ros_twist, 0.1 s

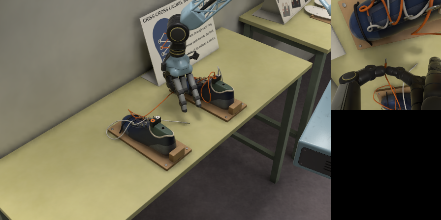R 739 -201 69, 3 3 -100, -89 46 -1, 0, tips 0 -12 158, 30 116 164, 0 8 160, -30 110 168. Base. Camera 60 969 1087, 41 -66 -63, -86 -52 -2

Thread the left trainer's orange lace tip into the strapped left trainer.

twist: {linear: {x: 0.071, y: -0.105, z: 0.113}, angular: {x: 0.05, y: -0.08, z: -0.48}}
gripper: {position: 0.000}
thumb: {thumb_x: 0.000, thumb_y: 0.000, thumb_z: 0.000}
index: {index_x: 0.000, index_y: -0.014, index_z: 0.008}
middle: {middle_x: 0.000, middle_y: -0.009, middle_z: -0.009}
ring: {ring_x: 0.000, ring_y: 0.000, ring_z: 0.000}
cmd_vel: {linear: {x: 0.000, y: 0.000}, angular: {z: 0.00}}
